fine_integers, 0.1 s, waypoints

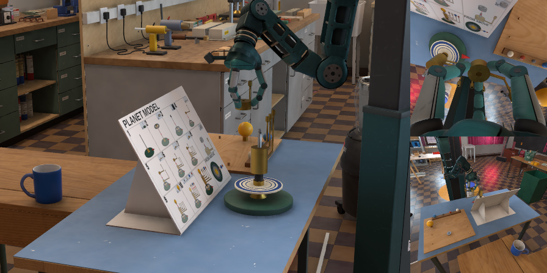R 230 241 240, 0 -1 -100, 24 -97 1, 36, tips 0 -26 152, 23 13 152, -23 13 152. Base. Camera -968 1609 647, 67 -69 -27, -71 -70 0
22974,24050,24045,31052,3788,-74,3638,0,-2566,15163,2333,1347,15177,-2328,1344,15151,0,0,0

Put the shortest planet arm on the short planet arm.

17144,28300,25753,31049,4221,-160,2203,0,-1394,14675,856,460,14490,-1001,507,14523,59,-2,-7
